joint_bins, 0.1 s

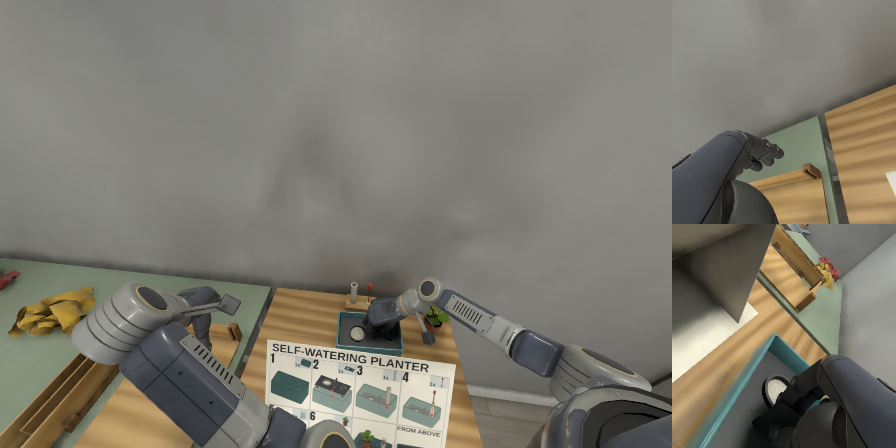R joints 62 56 -100 68 106 -52 -88, 491 -227 104, 12 8 -99, 24 97 10, 1, tips 15 40 124, 21 56 125, 3 56 124, -10 40 66, -21 39 59. L joints -61 54 68 124 -40 -98 -38, 440 169 350, 0 0 -100, -100 0 0, 96, tips 15 12 123, 21 -106 124, 4 -106 125, -13 -107 122, -28 -104 102. Torso joints 740. Base. Camera 118 -21 816, 79 -17 -59, -21 -98 0

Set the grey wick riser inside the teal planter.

122 130 126 120 133 128 128 0 128 128 128 128 128 128 128 128 128 128 128 128 128 128 128 128 128 127 128 127 127 128 255 128 128 128 128 128 128 128 128 128 128 128 128 128 128 128 127 128 128 128
